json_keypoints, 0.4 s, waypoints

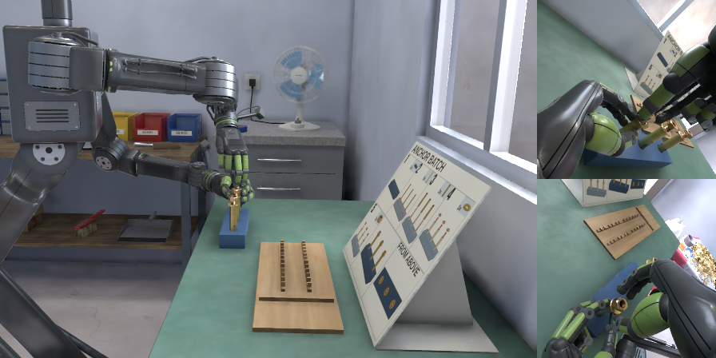R 435 15 123, -3 -1 -100, 8 -100 1, 30, tips 15 24 124, 24 69 125, 7 69 125, -10 40 66, -22 40 59. L 439 23 79, -14 -98 -14, -99 14 0, 11, tips 15 -33 124, 24 -59 125, 6 -59 125, -10 -43 56, -22 -42 51. Base. Camera 186 -1312 441, 24 94 -23, 97 -24 2
{"right": {"points": [438.3, 16.0, 242.7, 433.0, 40.0, 122.6, 436.9, -10.0, 122.9], "thumb": [15.1, 24.3, 124.2], "index": [23.5, 69.5, 125.3], "middle": [6.7, 69.4, 125.2], "ring": [-9.9, 40.0, 65.8], "little": [-21.8, 39.6, 59.2]}, "left": {"points": [455.6, 140.4, 96.3, 423.7, 25.0, 79.2, 454.0, 20.7, 79.1], "thumb": [14.9, -33.1, 123.9], "index": [23.9, -58.7, 125.4], "middle": [6.1, -58.8, 124.7], "ring": [-10.1, -43.3, 55.9], "little": [-22.1, -41.9, 50.7]}, "base": [0.0, 0.0, 0.000]}

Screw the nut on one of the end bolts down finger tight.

{"right": {"points": [439.3, 16.0, 241.1, 416.4, 28.9, 121.4, 456.5, -0.6, 120.9], "thumb": [15.1, 24.0, 124.2], "index": [23.5, 69.7, 125.3], "middle": [6.7, 69.5, 125.1], "ring": [-9.9, 39.9, 65.8], "little": [-21.6, 39.6, 59.3]}, "left": {"points": [455.5, 139.8, 94.5, 428.8, 23.7, 77.0, 448.6, 20.9, 77.0], "thumb": [14.6, -49.9, 118.1], "index": [22.4, -48.8, 122.3], "middle": [5.9, -52.7, 121.7], "ring": [-10.3, -42.7, 55.8], "little": [-21.6, -41.5, 50.9]}, "base": [0.1, 0.0, 0.000]}
